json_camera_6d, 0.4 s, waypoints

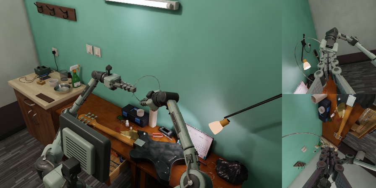R 10 44 1046, -44 12 89, -56 73 -38, 0. L -43 -24 989, 80 33 -51, -60 37 -71, 0. Camera 1788, 3 -86 -52
{"right": {"position": [0.010, 0.044, 1.046], "rotation": [0.699, 0.667, 0.257, -0.560, 0.735, -0.382], "gripper": 0.000}, "left": {"position": [-0.043, -0.024, 0.989], "rotation": [0.048, -0.868, -0.494, -0.603, 0.368, -0.708], "gripper": 0.000}}

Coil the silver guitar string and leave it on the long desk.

{"right": {"position": [0.003, 0.047, 1.048], "rotation": [0.896, 0.369, 0.247, -0.385, 0.923, 0.019], "gripper": 0.000}, "left": {"position": [-0.043, -0.024, 0.989], "rotation": [0.048, -0.869, -0.493, -0.603, 0.369, -0.708], "gripper": 0.000}}
